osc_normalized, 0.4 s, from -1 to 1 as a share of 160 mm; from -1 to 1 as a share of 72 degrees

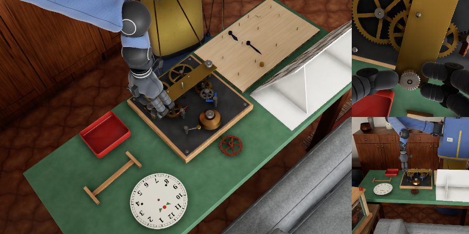R 695 -382 912, 0 0 -100, 88 48 0, 28, tips 0 -27 158, 15 23 160, -15 24 160. Camera 1396 -490 1929, -52 13 -84, 39 91 -10

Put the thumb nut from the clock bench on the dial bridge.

[0.001, -0.005, 0.000, 0.003, 0.000, 0.567, 0.64, 0.000, 0.006, 0.001, 0.000, 0.000, 0.000, 0.000, 0.000, 0.000]
